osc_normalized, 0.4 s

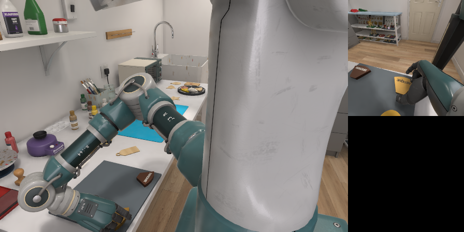R 367 -279 37, -2 -57 -82, -100 5 -1, 45, tips 15 6 125, 15 88 125, 6 44 74, -10 40 66, -22 39 59. Base. Camera 67 127 554, 28 -87 -41, -95 -31 1

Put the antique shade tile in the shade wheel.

[0.001, -0.009, -0.067, 0.000, 0.000, 0.000, 0.05, 0.000, 0.000, 0.000, 0.000, 0.000, 0.000, 0.000, 0.000, 0.000, 0.000, 0.000, 0.000, 0.000, 0.000, 0.000, 0.000, 0.000, 0.000]
